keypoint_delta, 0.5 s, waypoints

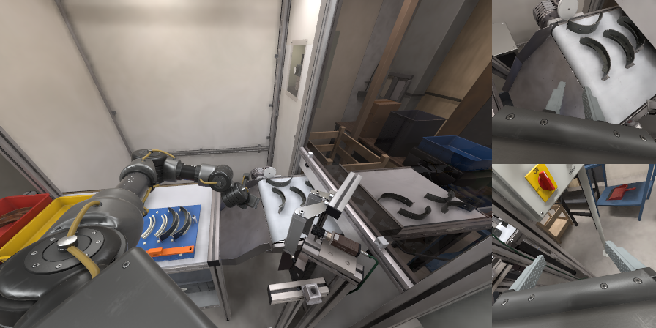R 461 624 -111, 48 50 72, 71 25 -65, 110. L 34 585 531, 37 74 56, 84 -1 -54, 33. Base. Head 34 36. Camera 695, 0 58 81, 100 0 0

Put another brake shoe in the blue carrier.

R500500500 L637523542503500497505500500 E499500
